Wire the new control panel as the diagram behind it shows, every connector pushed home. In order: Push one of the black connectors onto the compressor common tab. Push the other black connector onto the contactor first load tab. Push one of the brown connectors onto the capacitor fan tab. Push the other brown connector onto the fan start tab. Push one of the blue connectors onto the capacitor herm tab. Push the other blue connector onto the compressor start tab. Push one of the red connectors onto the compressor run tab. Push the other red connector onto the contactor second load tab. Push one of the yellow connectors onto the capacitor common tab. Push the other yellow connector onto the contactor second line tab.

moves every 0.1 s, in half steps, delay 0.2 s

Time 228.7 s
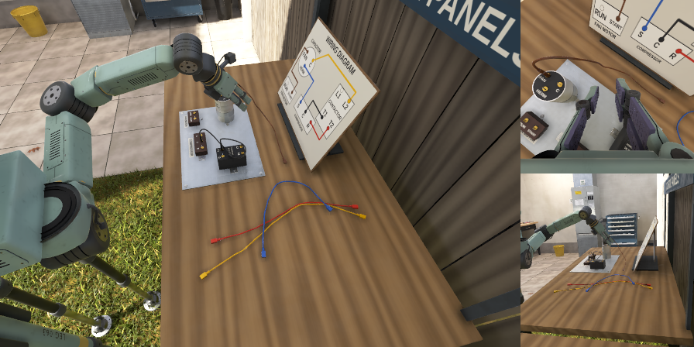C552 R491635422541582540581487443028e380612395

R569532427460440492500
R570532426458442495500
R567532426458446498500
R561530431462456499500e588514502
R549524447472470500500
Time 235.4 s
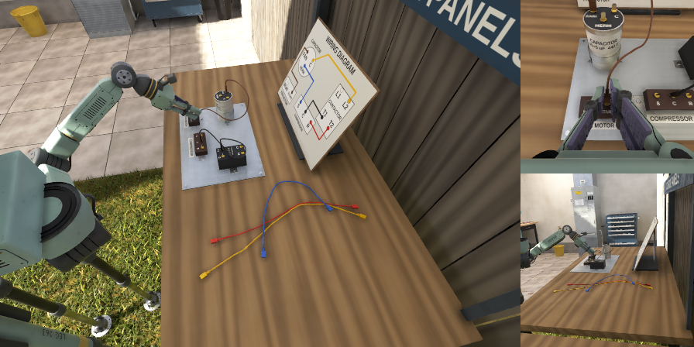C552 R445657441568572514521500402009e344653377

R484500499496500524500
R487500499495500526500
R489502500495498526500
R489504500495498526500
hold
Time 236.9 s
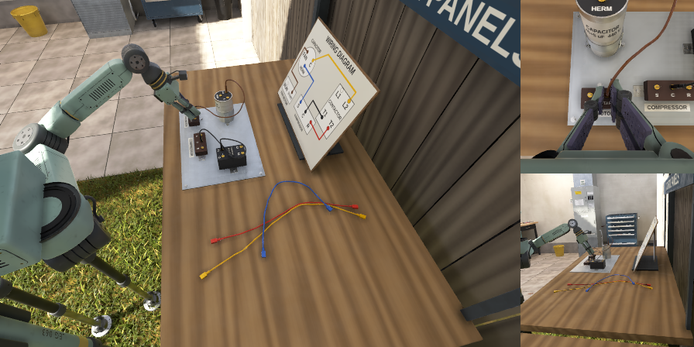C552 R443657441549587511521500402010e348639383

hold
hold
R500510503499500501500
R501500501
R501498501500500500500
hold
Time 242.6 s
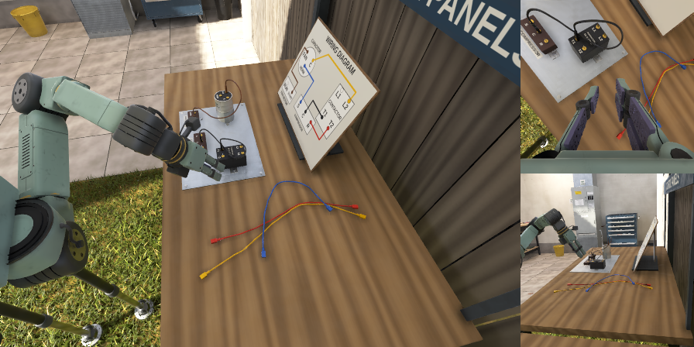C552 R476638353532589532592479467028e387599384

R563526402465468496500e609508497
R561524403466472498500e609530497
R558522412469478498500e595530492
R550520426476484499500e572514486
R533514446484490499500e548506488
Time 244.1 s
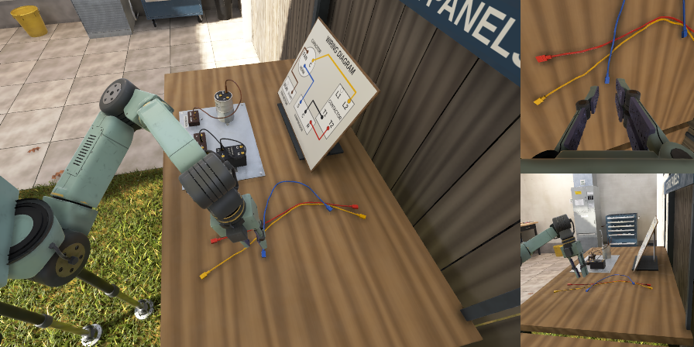C552 R500649315526596503596473513028e426604380

R526568511498508534500
R516556507499506521500
R509538503500504508500
R501524501500502503500
R500520500
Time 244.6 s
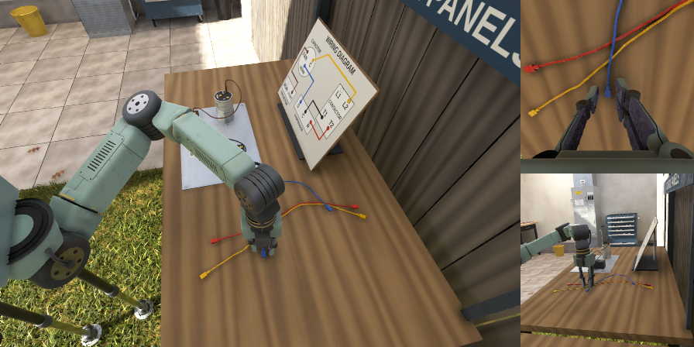C552 R506663318502600500600498507028e437609377

R500510500
R500506500
hold
hold
R500504500500500500490
R500502500500500500490
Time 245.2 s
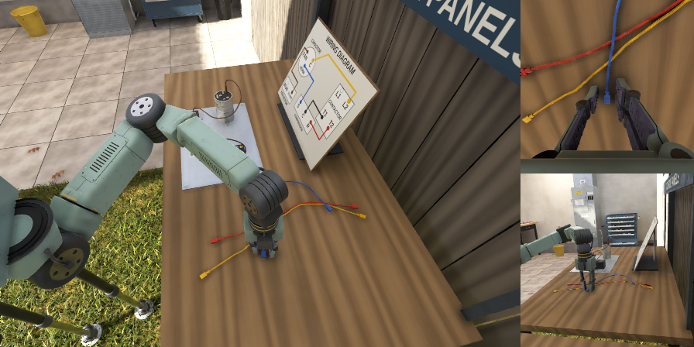C552 R506666318500600500600500506028e438611377

R500502500500500500473
hold
hold
hold
hold
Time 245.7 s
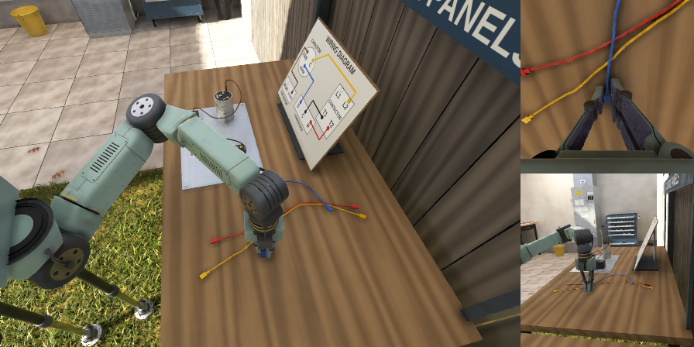C552 R506666318500600500600500506010e438611377

hold
R500476503
R500448511501500499500e493484499
R500422531508506491500
R502410552517514486500
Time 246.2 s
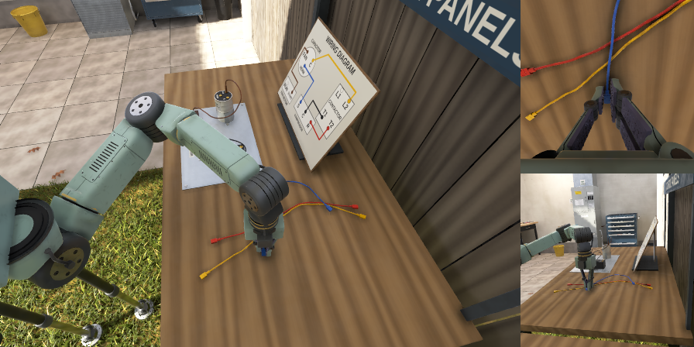C552 R506661319501600500600499506010e438609377

R502418581525522480500
R503438603529528476500
R501458616532530476500
R503468620534532477500
R504470622538534478500
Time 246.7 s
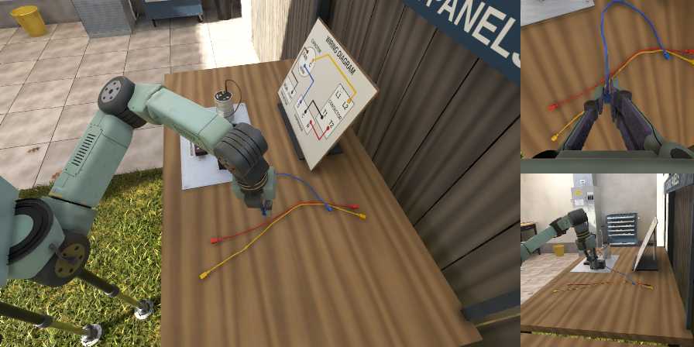C552 R507643339519597518598483487010e426601380

R501472622537534480500
R496472619537534483500
R490472622535536484500
R483472620534536488500
R474472620531536491500
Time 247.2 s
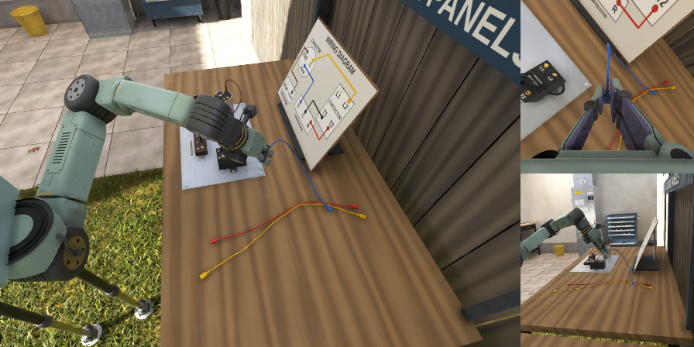C552 R506634375547579538581478446010e396606387

R467472616527536495500
R457472618525536497500
R452474612520534497500
R445474611517532500500
R440474610514532503500
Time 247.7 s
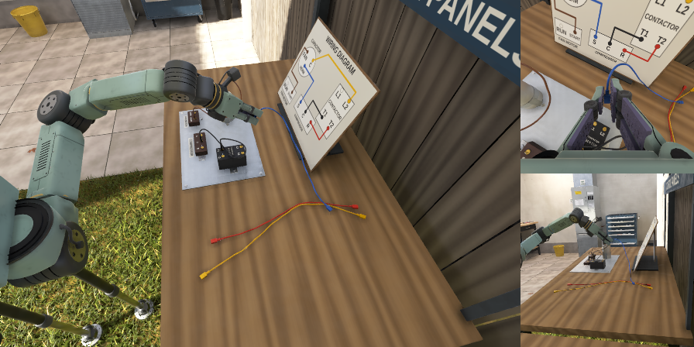C552 R496626407564567537557491418010e373619388

R435474610511532503500e470540496
R433478608509530503500e489532500
R435486607506528503500e499522501
R444514591503524503500e507524504
R453540577503520503500
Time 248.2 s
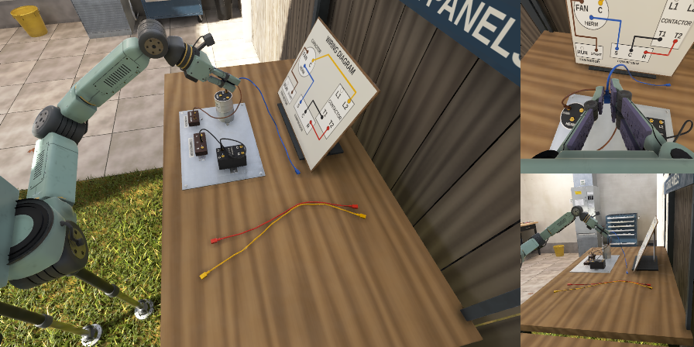C552 R478620437572566523531499405010e367628387

R472552548501512501500
R486550523
R496536507501502501500
R497524503
hold
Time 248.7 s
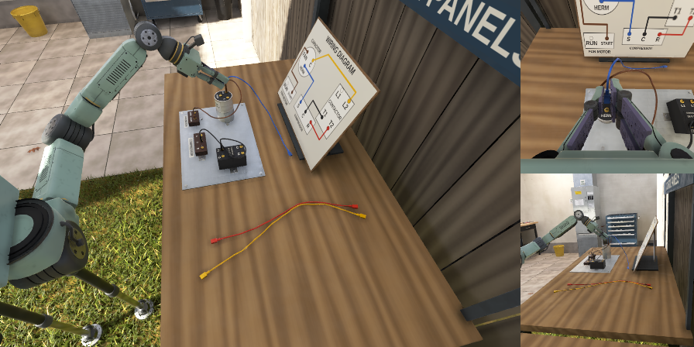C552 R471631449573566516521500402010e367636388

R500504500
hold
hold
R499512499
R496522496
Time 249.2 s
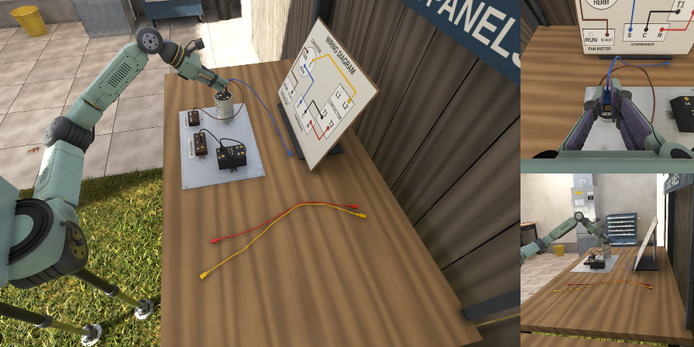C552 R471633449573567516521500402010e367636388

R497522497
R500514500
R500510500
R500510500
R499508501497500509500
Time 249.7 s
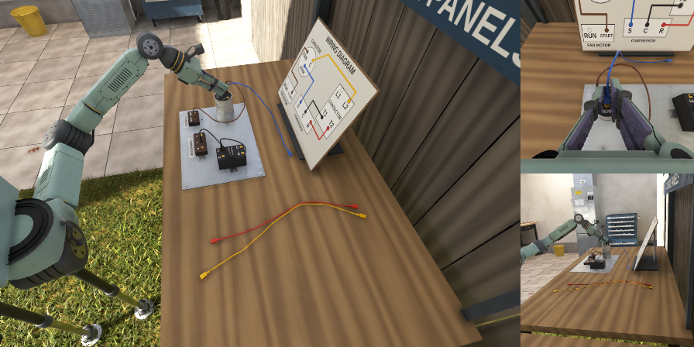C552 R470637448573566516521500402010e365639387

R496506501496500516500
R492504500495498520500
R487502499495498520500
R487504499496500521500
R487504499495500523500
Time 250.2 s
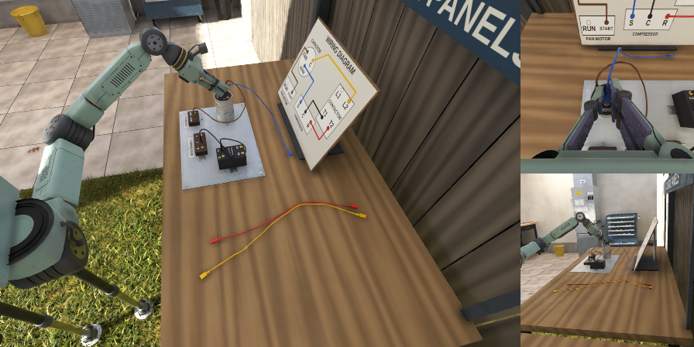C552 R470637448567573515521500402010e367635388

R487504499495500523500
R487506499495500520500
R489506500496498516500
hold
R494506500499500504500
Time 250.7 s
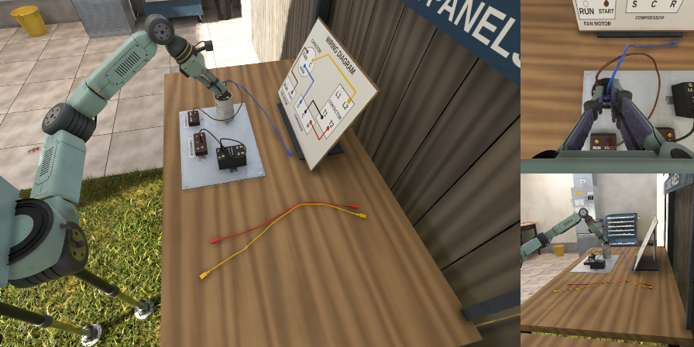C552 R468636448554584512521500402010e373625389

hold
hold
R497508500
R499512501
R499518501
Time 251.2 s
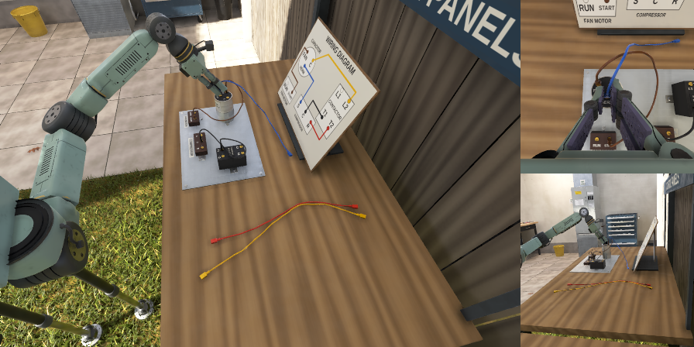C552 R468636448553584512521500402010e374625389

R499524501
R499528501
R499532501
hold
hold
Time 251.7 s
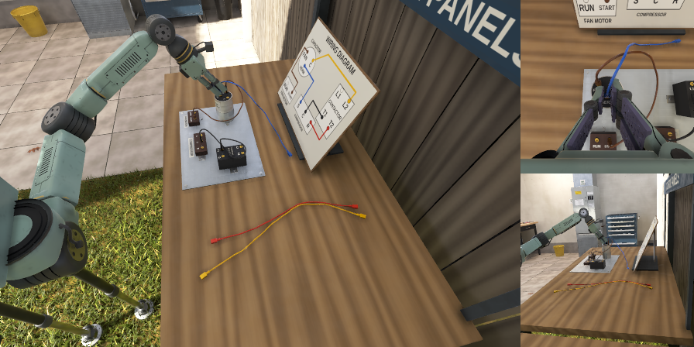C552 R468638448553584512521501402010e373626389

hold
R500510500499500501500
R497500500500500500500
R497496500
hold
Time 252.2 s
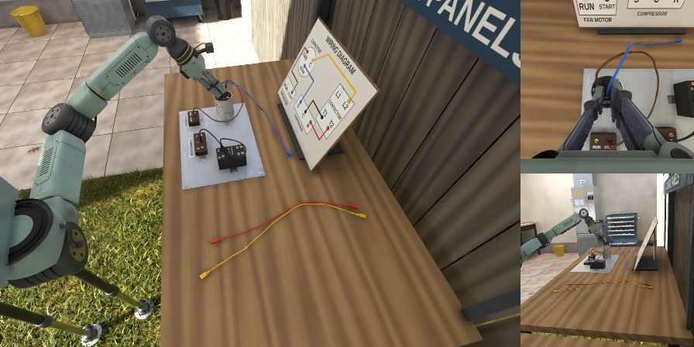C552 R468638448554583512521501402010e372626389

hold
hold
hold
hold
hold
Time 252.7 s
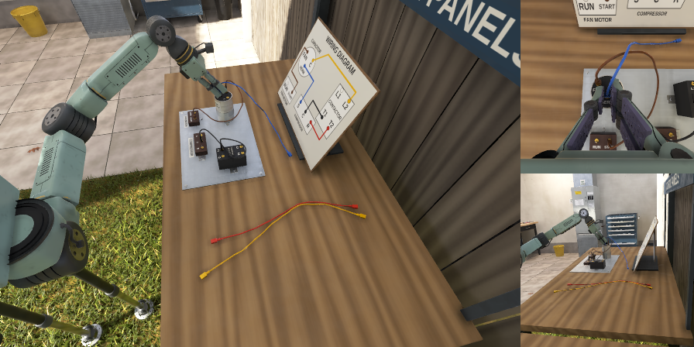C552 R468638448554583512521501402010e373626389

hold
hold
R500500500
hold
hold
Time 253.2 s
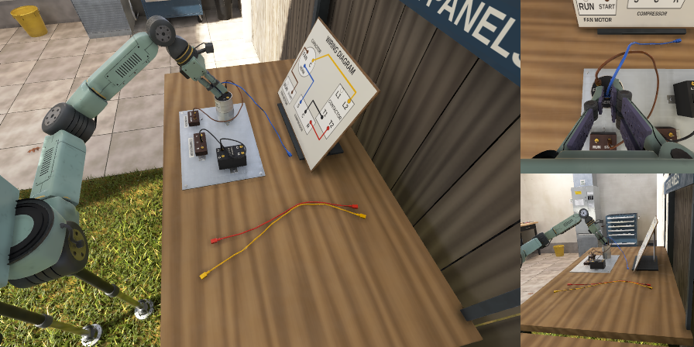C552 R468638448554583512521501402010e373626389

hold
R500500500500500500510
R500500500500500500509
hold
R500500500
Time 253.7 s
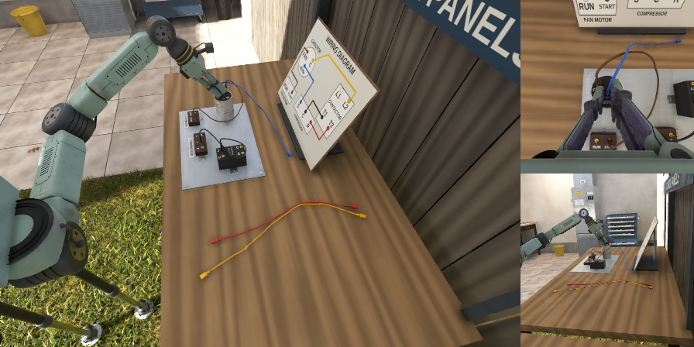C552 R468638448554583512521501402014e373626389

R499498499
R490482496
R482462490501498499500
R493448470501486499500
R515448448501472499500
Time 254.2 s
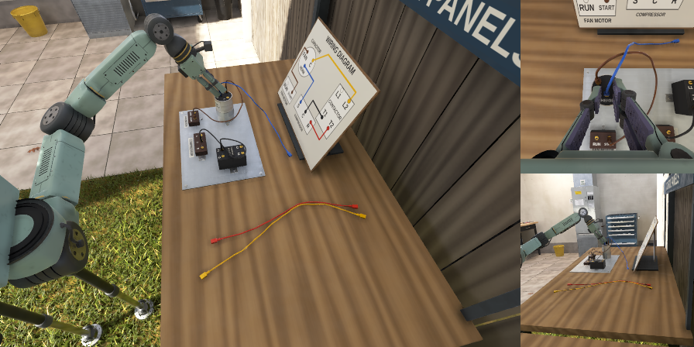C552 R467635447554583513522501402019e372625389

R549476433501456499500
R574514433499446496500
R587530434493440490500
R583532438487438487500
R580530438481438487500
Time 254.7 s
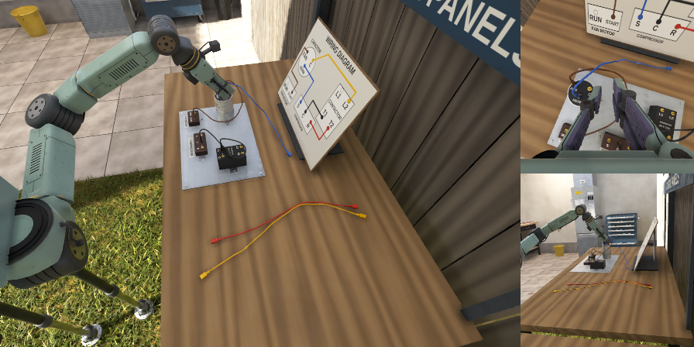C552 R480631431547582534560499420019e371616387

R580532441474438489500
R577532444469440489500e592490509
R579532443463438489500
R583534441459440493500
R584532440458444498500
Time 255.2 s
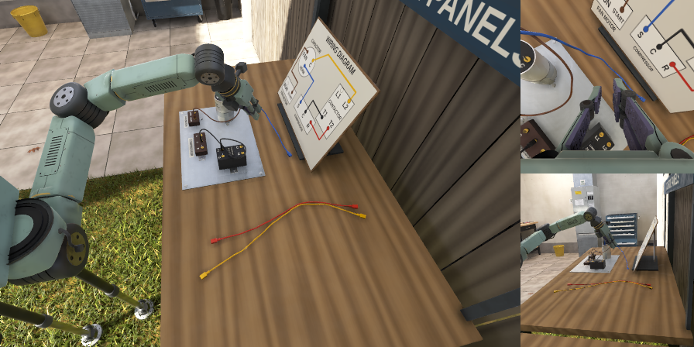C552 R502639415534587536592477469019e394610389

R577530444462452499500
R567528451469462500500
R551520466479476502500
R534512477489488500500
R514506489494494500500
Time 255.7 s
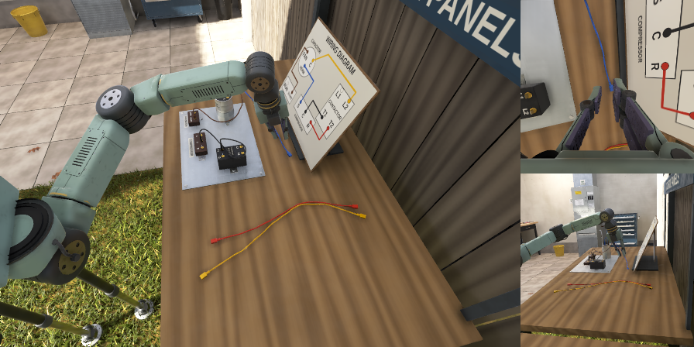C552 R521647401522596518596475515019e420612385

R504502496
hold
hold
R506518508492496509500
R513540515483492517500
R519560518479488524500
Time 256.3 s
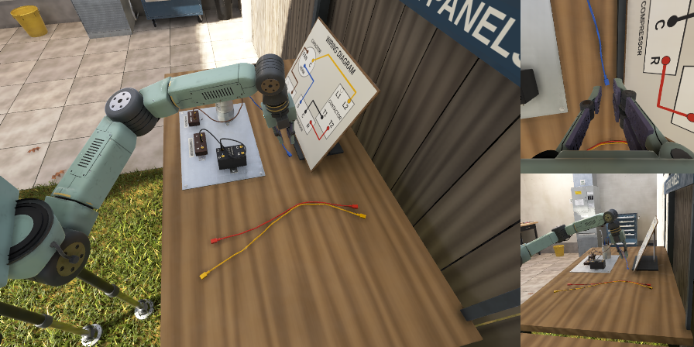C552 R523648400521596516595476519019e425613384

R517568517479488527500
R511556511487492519500
R506538506494496509500
R503526503
R501518501
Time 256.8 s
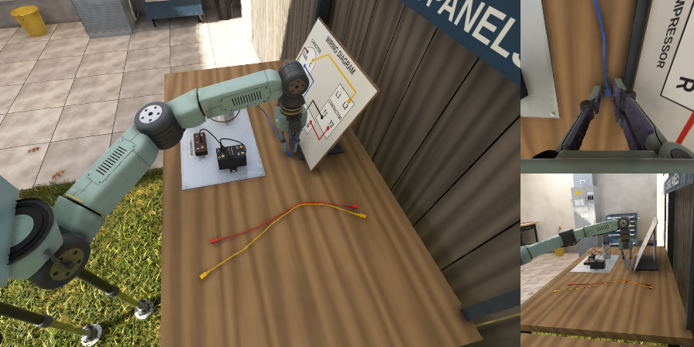C552 R527663404501600500595499530019e442619377

R500512500
hold
hold
R500502500500500500481
R500500500
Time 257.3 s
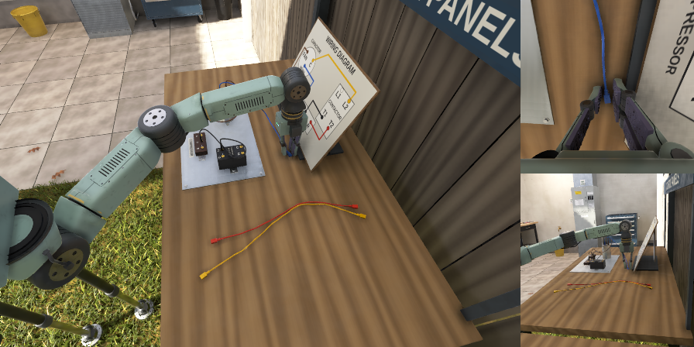C552 R527666404501600501595499530019e442620378

hold
hold
hold
hold
hold
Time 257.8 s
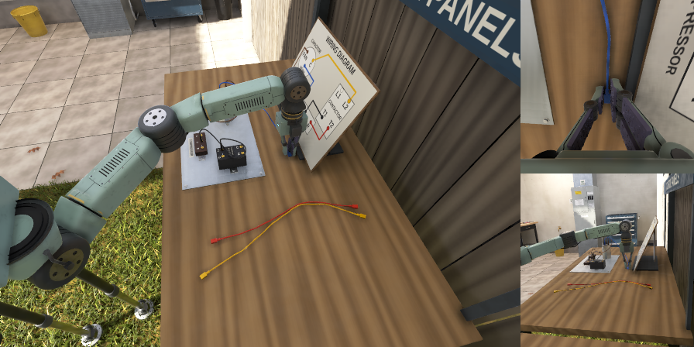C552 R527666404501600500595499530010e442620378

R497474500
R490446502501504499500
R472422506515518490500
R449414509529534481500
R427426515537546477500e358468548
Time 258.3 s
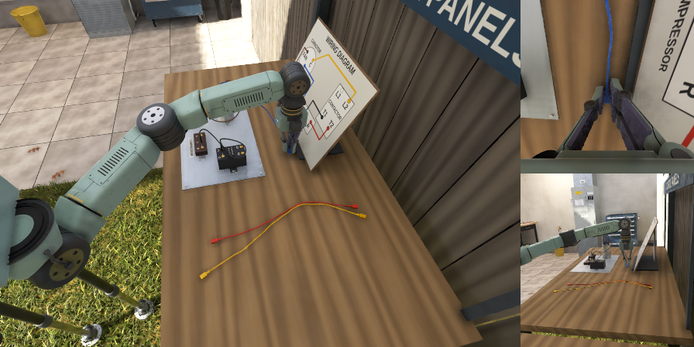C552 R526658404502600502596497527009e437615379

R414452516539552480500e343490543
R407472521542558483500
R404480521544562484500
R403486519541562487500
R405488519540562491500
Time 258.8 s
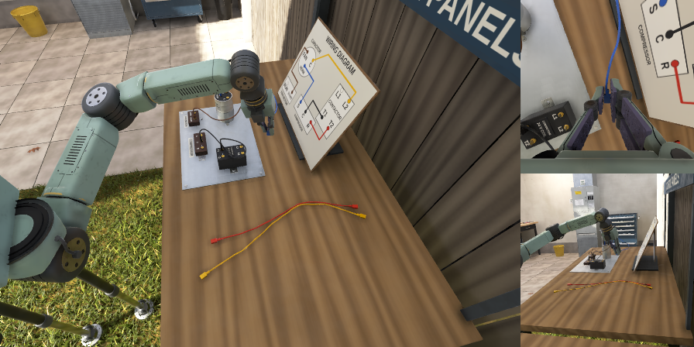C552 R504644408529590532594478475010e394612389

R405488522538562493500
R404486524532562493500
R396488527528562494500
R389492528524562495500
R398514527520556494500
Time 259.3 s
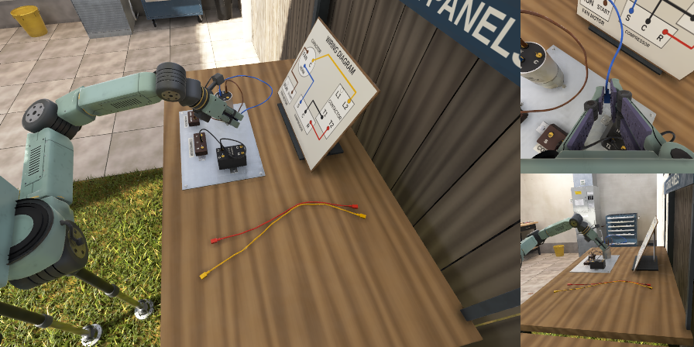C552 R478640414558574535561489421009e354628382

R410542526513550493500
R439556519507534496500
R470556510503518497500
R492544503
R497528503500502503500
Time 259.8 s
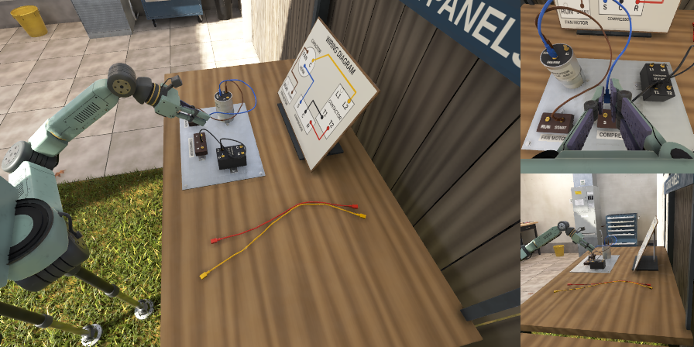C552 R455648420573566517522500403010e339651371

R499516501
R500506500500500500500
hold
hold
hold
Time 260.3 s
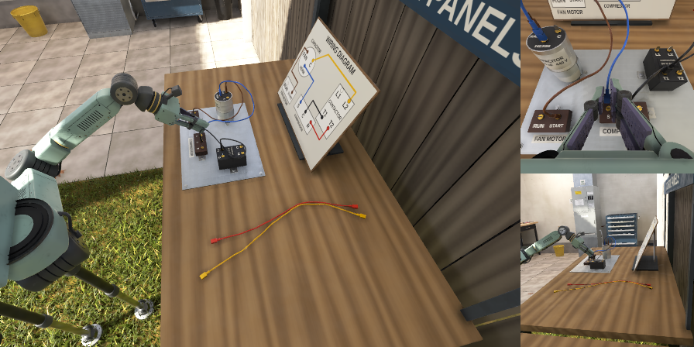C552 R454653420573566516521500402009e339653370

R497506497
R491514494
R493516496
R497512500
R500510500
R500508500
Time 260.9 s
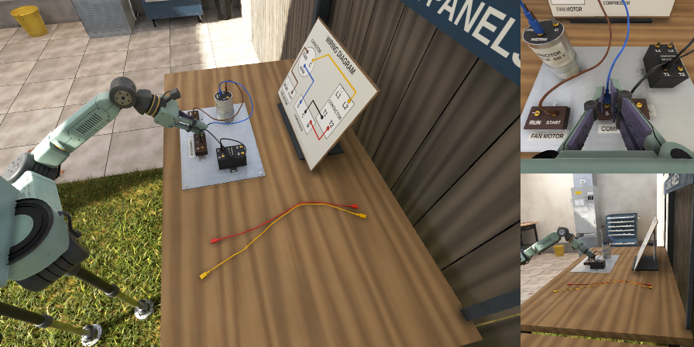C552 R453655419573566516521500402009e338655369

R499504501499500507500
R494502500497500514500
R492500500496500518500
R487498499496500518500
R487498499495500520500
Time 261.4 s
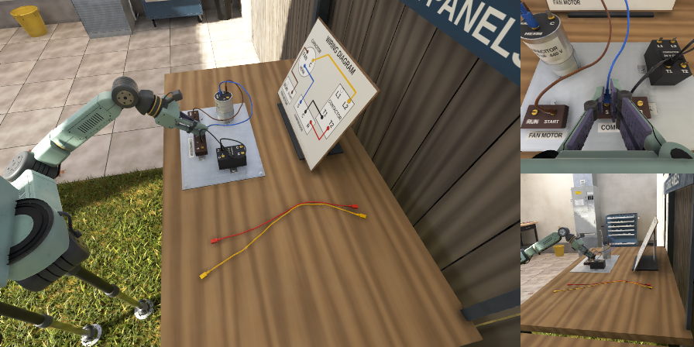C552 R453657419569570515521500402010e339650371

R487500499496498521500
R490502499496498521500
R490502499496500518500
hold
R493502499499500507500
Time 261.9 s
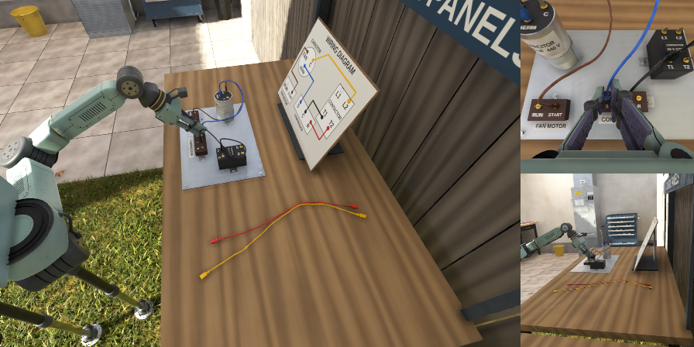C552 R452656419557581512521500402010e342640375

R494502500
hold
hold
R497504500
R500508500
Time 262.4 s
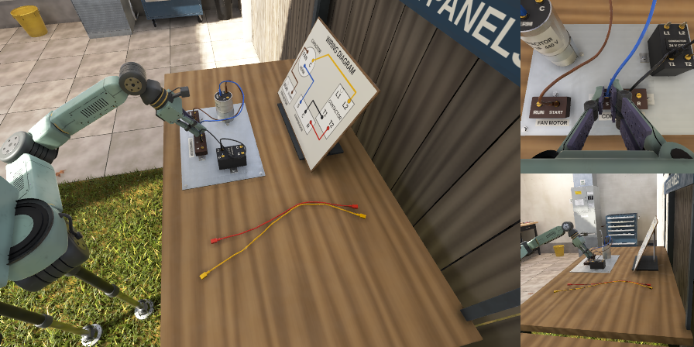C552 R451656419555583512520500402009e343639375

R501514501
R501518501
R500522500
R500524500
hold
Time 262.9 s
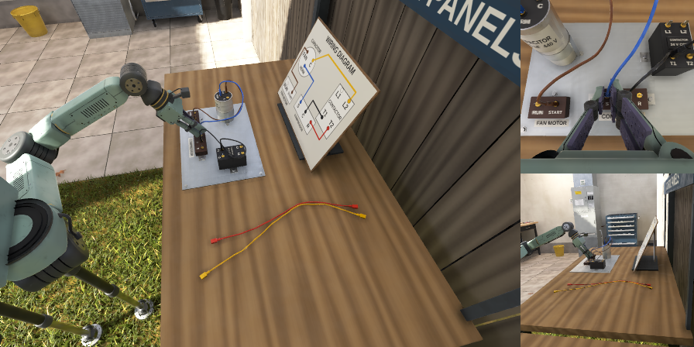C552 R451657419554583512521500402009e342640375

hold
R501510501499500501500
R501502501501500499500
R501500501
hold
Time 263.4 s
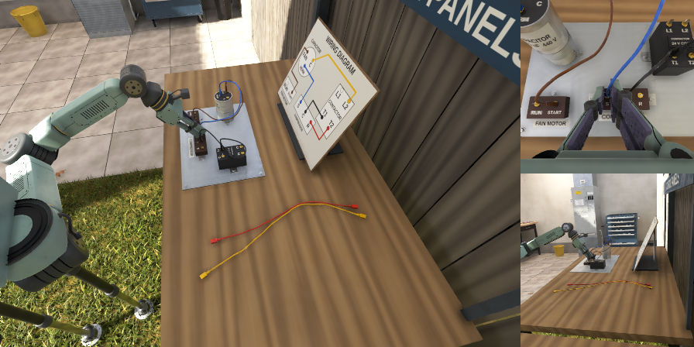C552 R451657419555583512521500402009e342641375

hold
R501500501500500500510
hold
R501500501
hold
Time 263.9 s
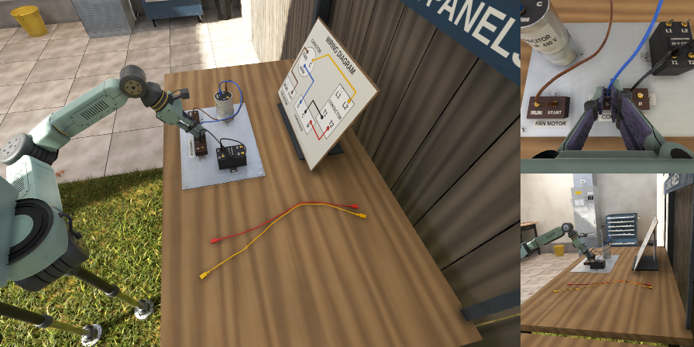C552 R451657419555583512521501402013e342641375

R497496500
R486478497
R473452493501500501500
R462422488506498508500
R464410474509498517500
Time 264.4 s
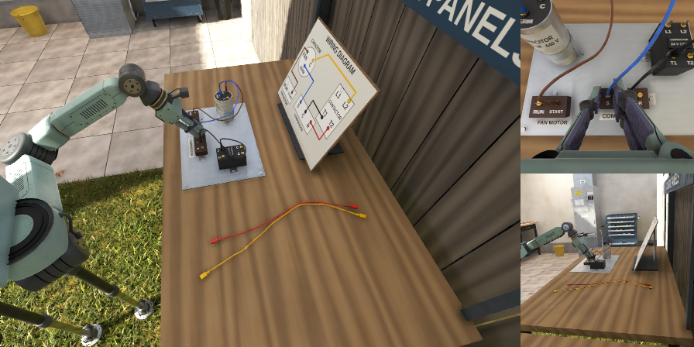C552 R449654419555582512521501402020e341638374

R498432436510496524500
R533468401510496527500
R548496385510496527500
R550508381509496525500
R550514381506498523500
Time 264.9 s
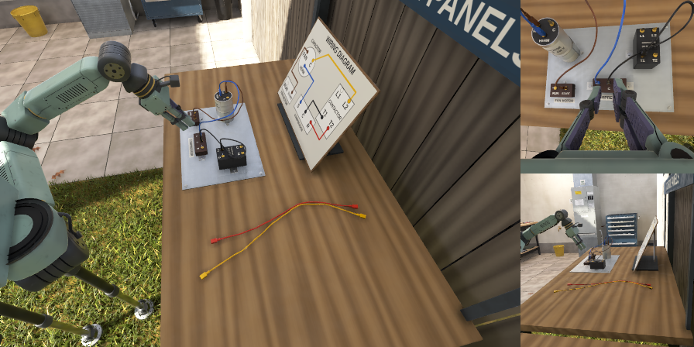C552 R449638402539590522522514403020e344615374

R548516382502498518500
R545516376497500514500e591470533
R540516377493500510500e591490536
R534518377490502504500e582486525
R528516377486502500500e582504527
